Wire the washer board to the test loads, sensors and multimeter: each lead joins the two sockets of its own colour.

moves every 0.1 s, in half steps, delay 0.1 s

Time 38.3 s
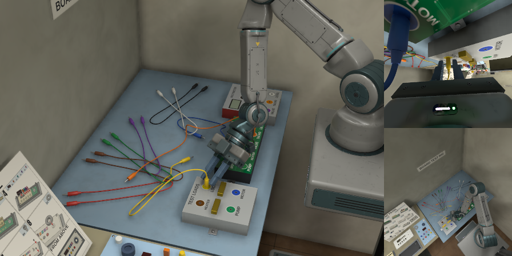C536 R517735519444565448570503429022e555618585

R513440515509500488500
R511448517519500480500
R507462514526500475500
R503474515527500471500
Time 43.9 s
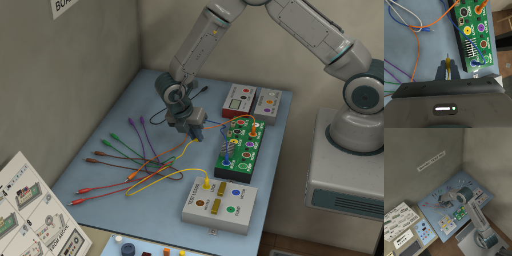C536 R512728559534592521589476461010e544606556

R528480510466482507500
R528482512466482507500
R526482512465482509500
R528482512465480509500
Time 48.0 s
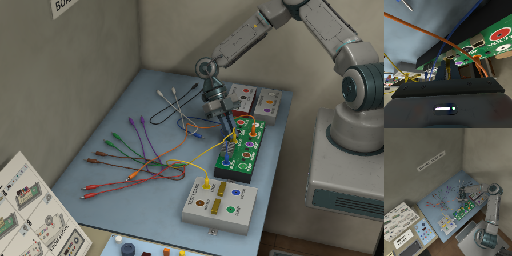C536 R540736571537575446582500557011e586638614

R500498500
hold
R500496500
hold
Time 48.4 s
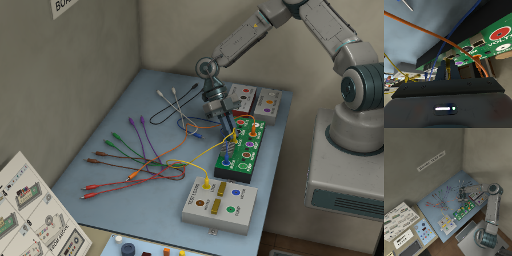C536 R540736571537576447582500557010e586637613

hold
R500496500500500500511
hold
hold
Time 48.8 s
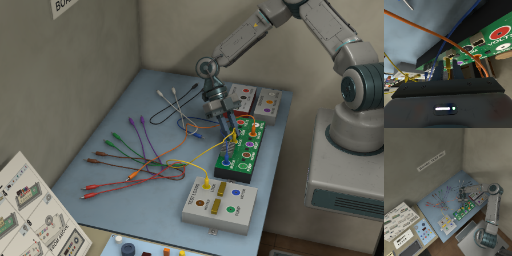C536 R540736571537576447582500557021e586637613

hold
R497486505e506498501
R488460516e510488500
R479436530505500503500e512460492
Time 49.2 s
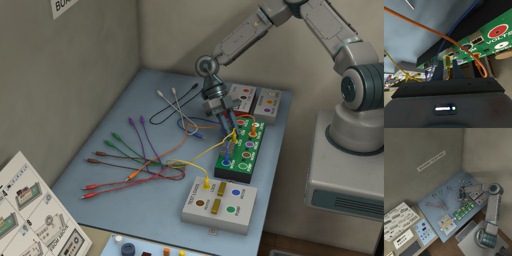C536 R539734572537576447582500557021e587636613

R472424543516502512500
R464428551525502518500
R456446560531500519500
R448472566532502521500
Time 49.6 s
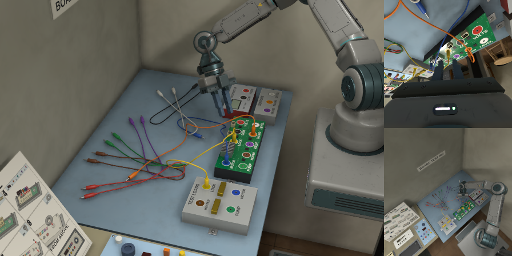C536 R532719582529586457583500556021e590624610

R443492571532502521500
R443504573532502521500
R441510573532502521500
R443514571534502522500
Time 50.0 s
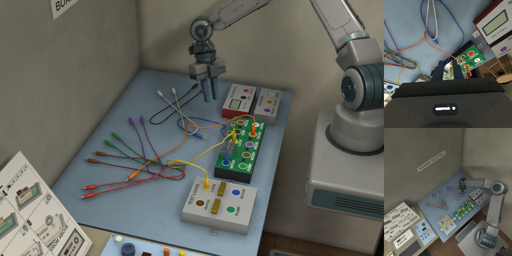C536 R520717597514597479584500555021e589617606

R445514572534500522500e484496490
R443514571534502522500
R445516572534502522500
R444516569534502522500
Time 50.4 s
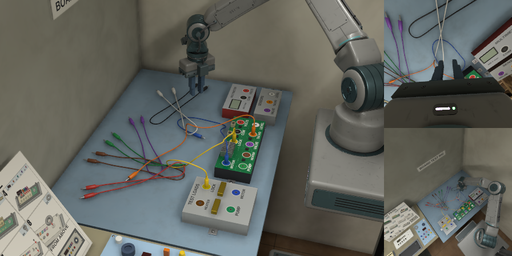C536 R508720613498600503584500554021e585616604

R446516570534502522500
R445518572534502522500
R445518572534502522500
R444518569534502522500
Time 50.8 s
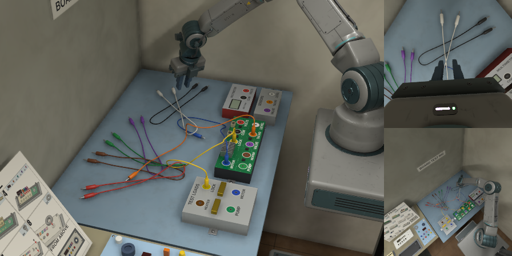C536 R496724628483595528585500552021e577616601

R446518570534502522500e452522483
R446518568535502520500e454532488
R446520570535502520500e453544492
R449530564535502520500e457558499
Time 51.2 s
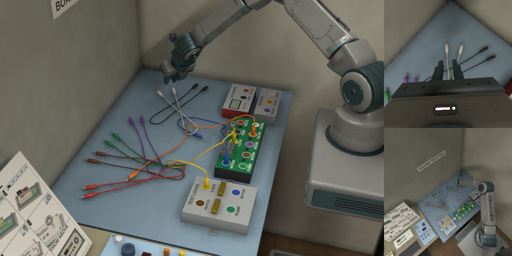C536 R485727643470581550586500551021e568620597

R454542558533502519500
R469550540525500516500
R485552519514500509500
R499540506
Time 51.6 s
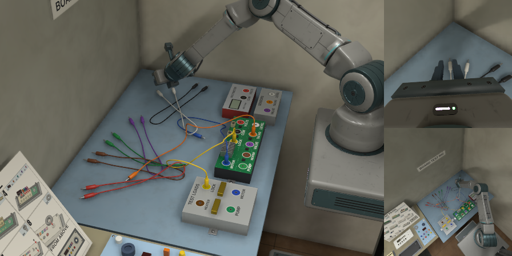C536 R476736654462566565586500551021e560634598

R502520500
hold
hold
hold
hold
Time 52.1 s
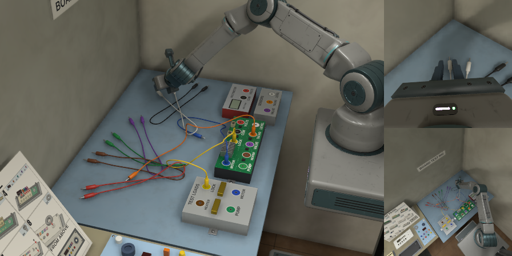C536 R476740654461565566586500551021e559639599

R503518503
R505536505
R502540511
R495530513
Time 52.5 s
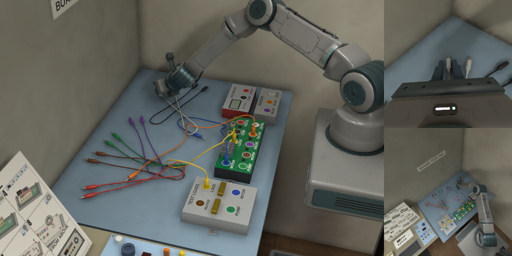C536 R477745655461565566586500551021e559642600

R494518507
hold
hold
R500498500502498500478
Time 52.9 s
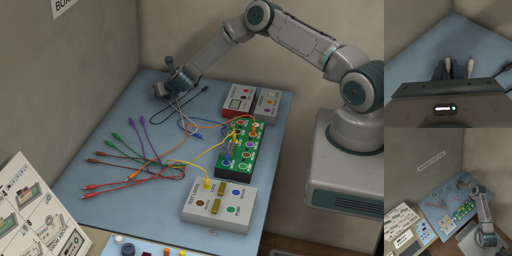C536 R476748656461565566586500551021e558647600

hold
R502500500500500500500
hold
hold
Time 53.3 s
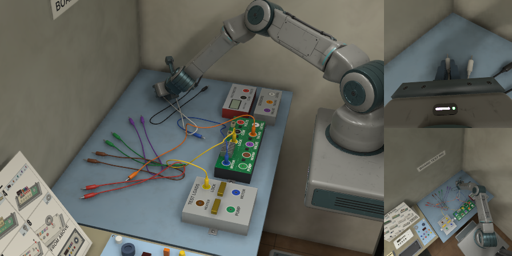C536 R476748656461564566586500551010e558647600

hold
R500470500496502499500
R503440497489502495500
R525424481480504487500
R549430466473506484500
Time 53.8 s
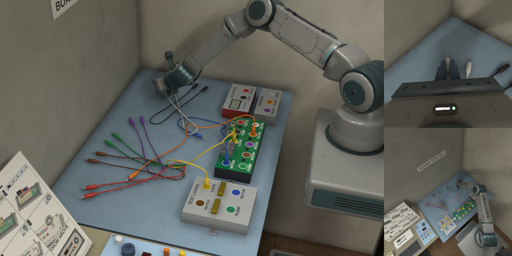C536 R476742656462567564586500551010e559641599

R568444454467506482500
R580462446465506482500
R584474443465508480500
R584478443465508480500e569462521
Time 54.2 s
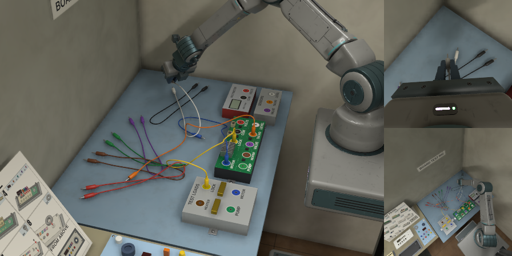C536 R489729647474583549589500547010e567622598

R586480443463506482500e574472525
R588480446463506484500e573476522
R586480445463508484500e569480519
R584480445465508484500e567486519
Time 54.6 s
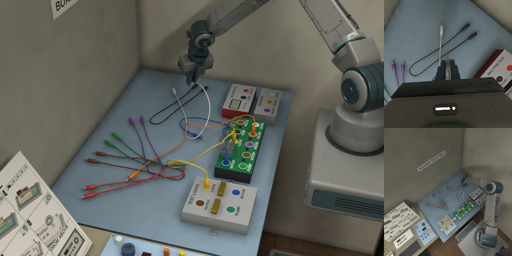C536 R508725635487595527591500542010e582614602

R585480447465506484500
R585480447463506484500
R585482447462508485500
R585482447462508485500
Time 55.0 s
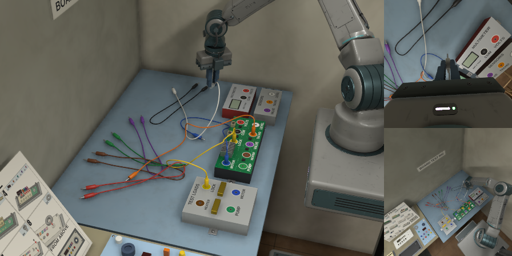C536 R525720624499600502593500537010e596611605

R585482447462506485500
R583484447462506485500
R580486442462508487500
R577488437462508487500
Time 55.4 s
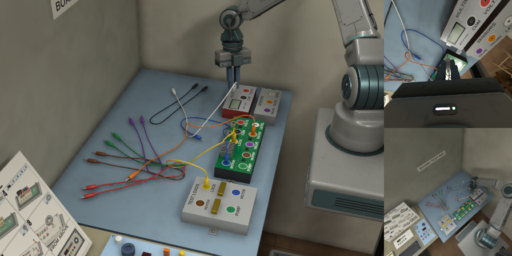C536 R543716613508597476595500532010e608610607

R567496431462506487500e546522514
R555512428464506488500
R536542447469506491500
R519566471477504493500
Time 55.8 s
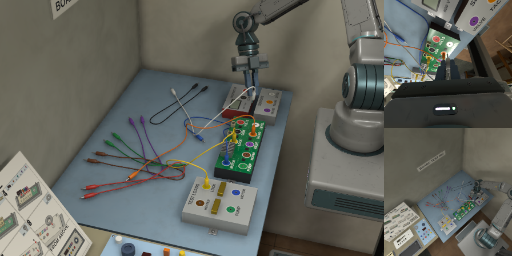C536 R557715598514586450596500527010e618614609

R506568489
R500554498
R500528500
R500510500
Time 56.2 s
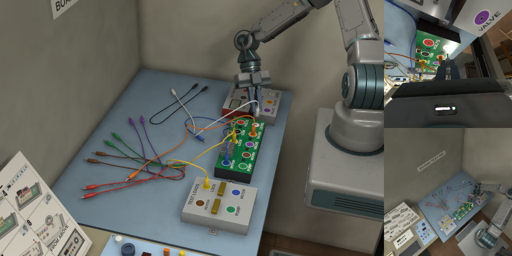C536 R560728595516579441597499525010e617625615

hold
hold
R500506502492500498500
R500514502488500497500
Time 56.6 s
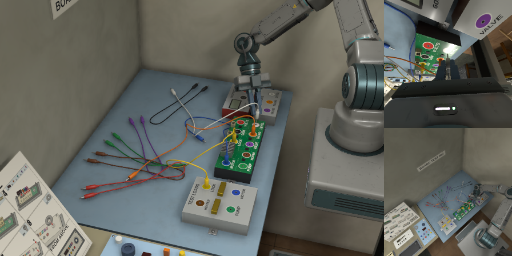C536 R560730594516580442597499525010e616626615

R500514502490500498500
R500510502
R502510500
R500510500
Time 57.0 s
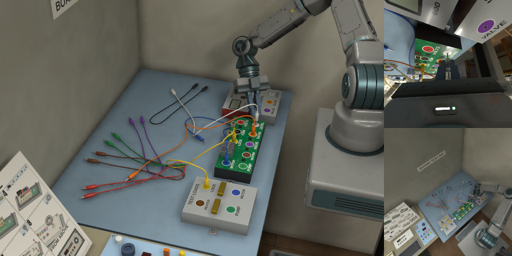C536 R560732595517576437597500525010e615631617

R500506500
hold
hold
hold
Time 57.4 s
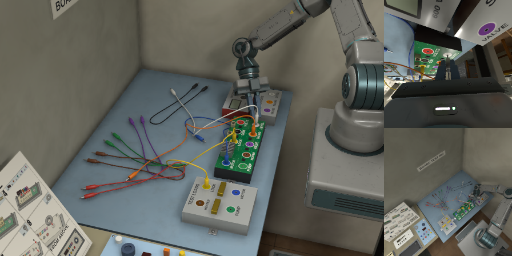C536 R560733595517576437597500525010e615632617

R500510500
R500520500
R500526500
R500528500
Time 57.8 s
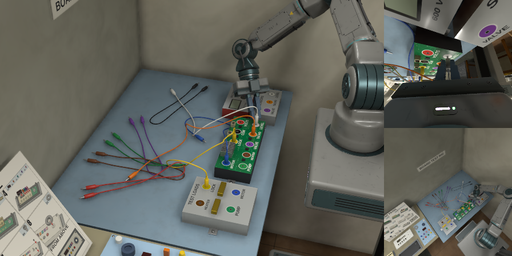C536 R560735595517576437597500525010e615633617

R500524500
hold
hold
R500508500
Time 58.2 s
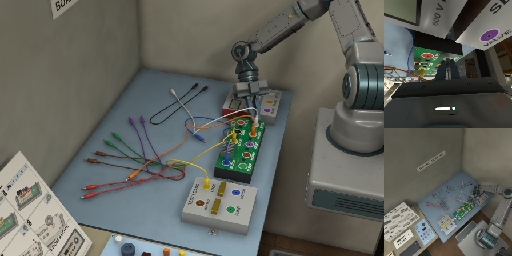C536 R560736595517575436597500525010e614635618

R500498500
R500496500
hold
hold
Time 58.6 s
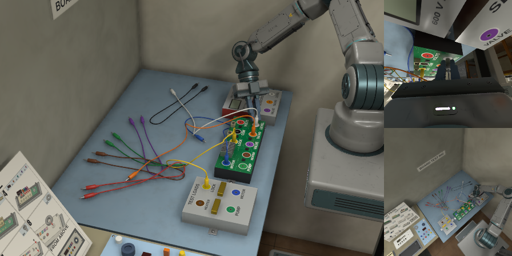C536 R560736595517576437597500525010e614634618

R500496500500500500512
hold
hold
hold
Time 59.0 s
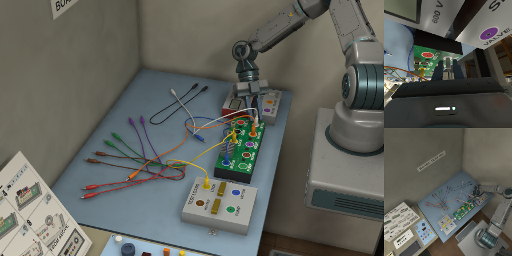C536 R560736595517576437597500525022e614633617

R498486510
R495460523e509486496
R485442538508500502500
R473438547519498506500
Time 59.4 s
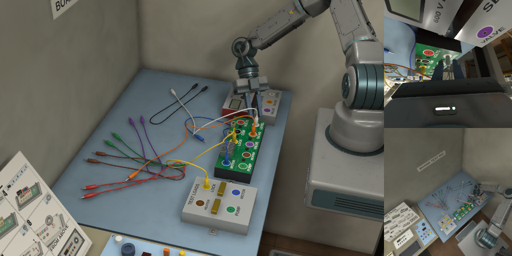C536 R559732597517576437597500525022e615631617

R460446553529496508500
R449464554535496510500
R441482553537496510500
R438494550537496510500
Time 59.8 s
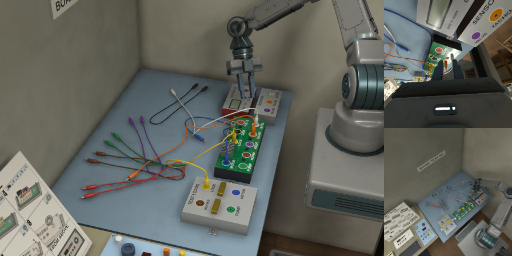C536 R551721608513587453596500527022e612620613

R436500549539496511500
R436504549538496513500
R436506549538496513500
R436508547538496513500
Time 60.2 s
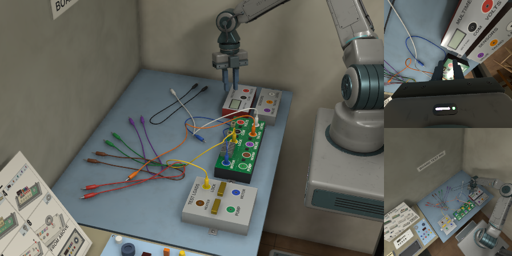C536 R538721619507598479595500530022e604615609

R436508547538496513500
R437508545538496515500e454492484
R438510548538496515500
R438512548538496515500
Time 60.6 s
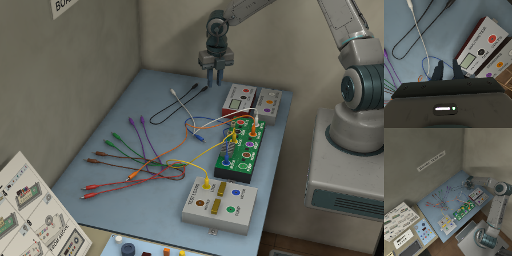C536 R524722629498600507594500533022e594612605

R437510545538496513500
R437510545538496515500
R439512546538496515500
R441512546538496515500e434514473
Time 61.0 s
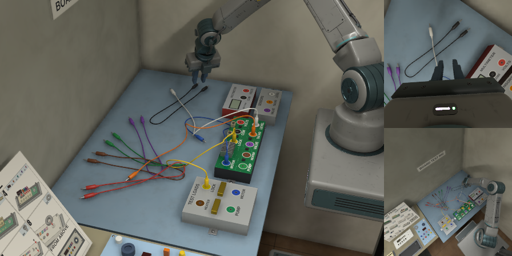C536 R510725639487593534593500536022e581611600

R439512546538496515500
R441516546535496516500
R443524543535496516500
R450538540536498514500
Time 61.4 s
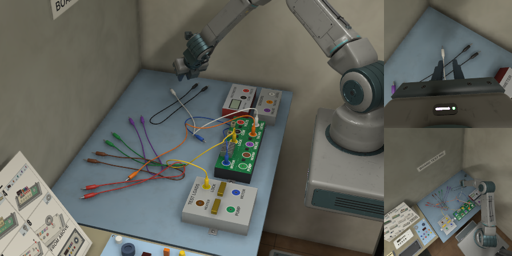C536 R497727649476579556592500539022e567616595

R463546529528498512500
R480550514517498508500
R497538505
R502520500
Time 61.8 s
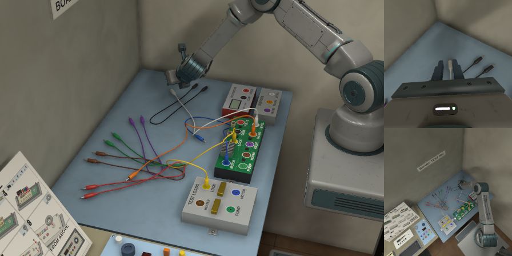C536 R489736655469565569591500541022e560630597

hold
hold
hold
R503520503
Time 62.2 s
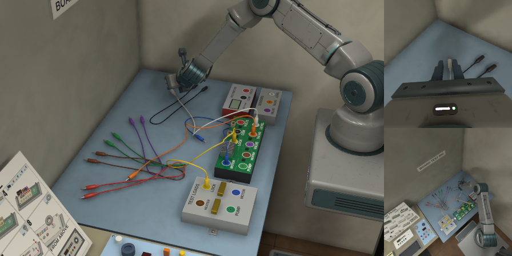C536 R489739655469564570591500541022e560632597

R507540508
R500544516
R493534521
R495518513
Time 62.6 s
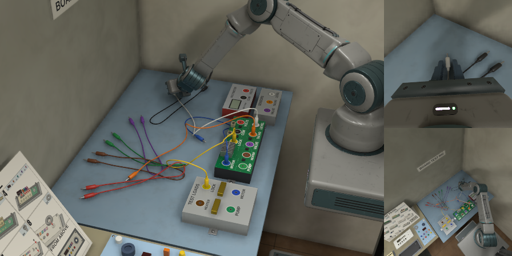C536 R489746658469564570591500541022e559638599

hold
hold
R500498500500500500478
hold
hold
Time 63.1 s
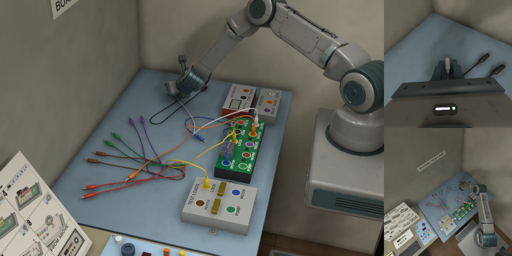C536 R489747659469564570591500541022e559641599

R500500500
hold
hold
hold
hold
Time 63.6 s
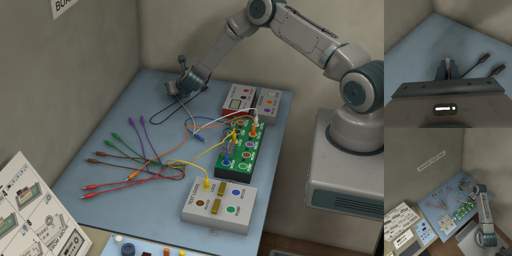C536 R489747659469564570591500541010e559641599

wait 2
R500500500500500500510
R500500500502500500507
R500506502507498504500
R500512502511496506500
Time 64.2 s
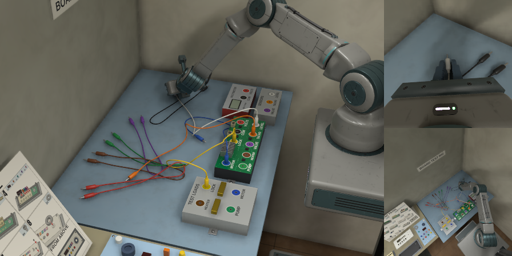C536 R489747659468563571591500541017e559641599

R500508502509496504500
R500508502503498503483
hold
R498510502498500500500
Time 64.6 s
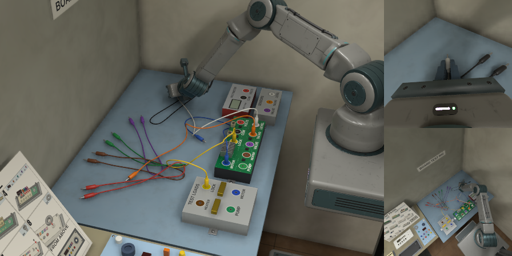C536 R489748659465558574590500543011e559643600

hold
hold
hold
R496482501496508501500
R496456499493516503500
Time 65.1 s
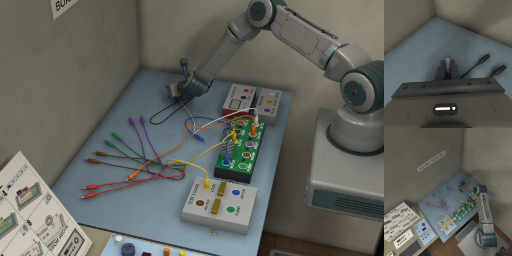C536 R489748659465558574590500543011e559643600

R507440495492526507500
R523446489488532508500
R534460487486534507500
R542470487484534509500
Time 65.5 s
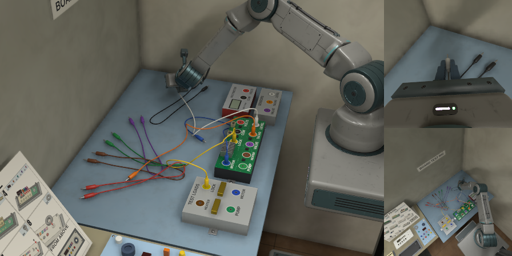C536 R491738658476562575596506527011e560634598

R548478488483534511500
R550484488481532512500
R548490488479530514500
R547490490478528516500
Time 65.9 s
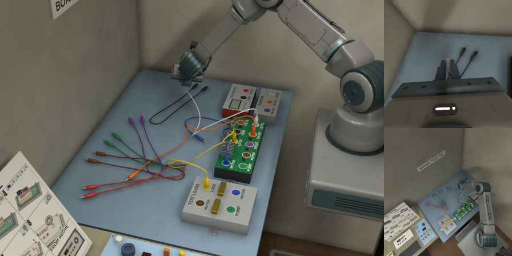C536 R500733655489570571599515501011e564627598

R549490490478528516500
R550488488476528515500
R549488490476526515500
R549488492476524517500e560476517
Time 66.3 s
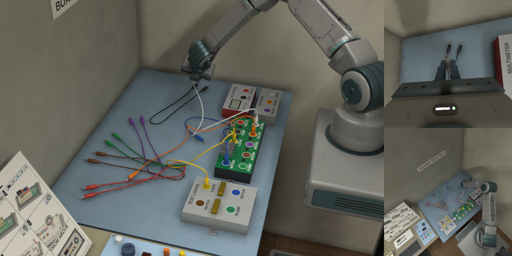C536 R511730653494580560594525477011e573620601

R551490493475524519500e566478519
R551488493475524519500e564478516
R549488490475524519500e565478512
R551490493475522519500e569482511
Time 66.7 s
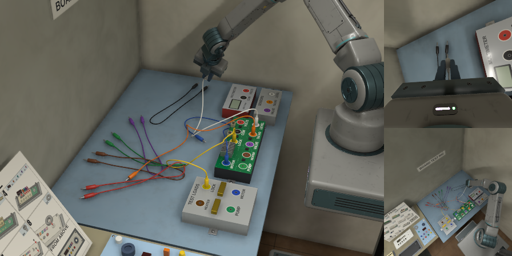C536 R522728651492588547584531456011e586615604

R552490495477522520500e573486512
R550490495477522520500
R551490493475522521500
R553490493475522521500
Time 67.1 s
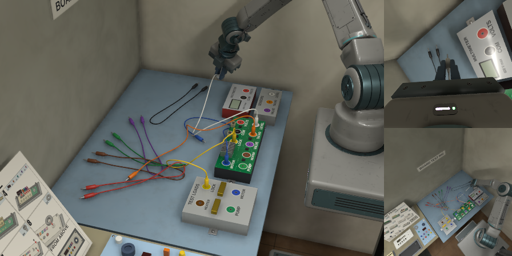C536 R532726649486593533570533437011e601611607

R554490496477524521500
R552492495477524521500
R552492495477522521500
R554492496477522521500
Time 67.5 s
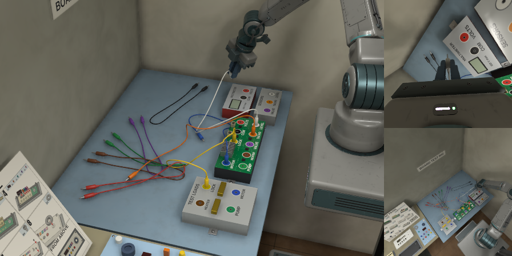C536 R544724648475595519552530420011e619611608

R554492496479524522500
R553494493479524520500
R553494493479526520500
R555494494479526520500
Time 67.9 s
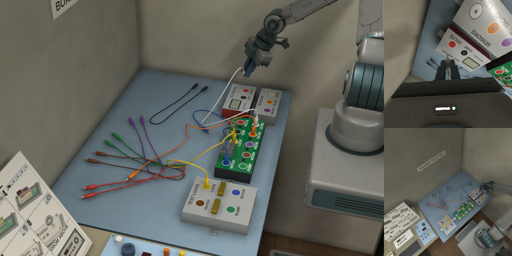C536 R555722647463592510533523408011e639615607

R555494494479526520500e592536481
R555494494481526520500
R555498494481528520500
R555502494482528518500
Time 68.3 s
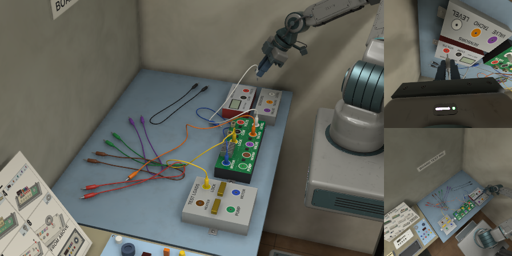C536 R567721645451587505511512401011e658621603

R555516492484524515500
R553526491487520512500
R534538493492512507500
R513544497
